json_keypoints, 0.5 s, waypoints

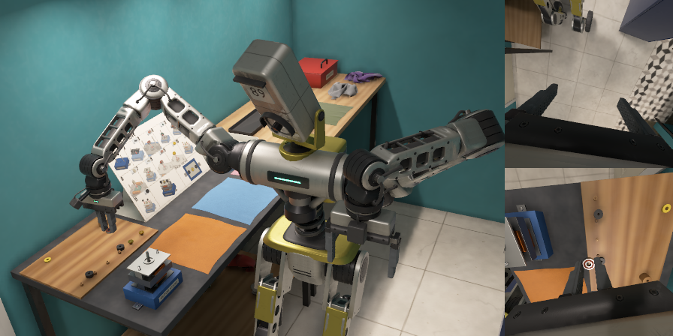R 273 -520 146, 0 -1 -100, 13 -99 1, 20. L 364 270 335, 0 0 -100, 0 100 0, 110. Base. Camera 1119 472 970, -76 -44 -47, -46 88 -7
{"right": {"points": [272.6, -519.4, 265.9, 270.0, -500.1, 145.8, 275.3, -540.0, 146.0]}, "left": {"points": [363.9, 269.7, 455.1, 364.0, 334.7, 335.1, 364.0, 204.7, 335.1]}, "base": [0.0, 0.0, 0.000]}

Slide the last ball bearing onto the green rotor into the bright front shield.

{"right": {"points": [312.2, -352.1, 293.7, 312.5, -335.3, 173.6, 312.5, -369.7, 173.7]}, "left": {"points": [363.7, 269.6, 455.2, 363.8, 334.6, 335.2, 363.8, 204.6, 335.2]}, "base": [-0.1, 0.0, 0.000]}
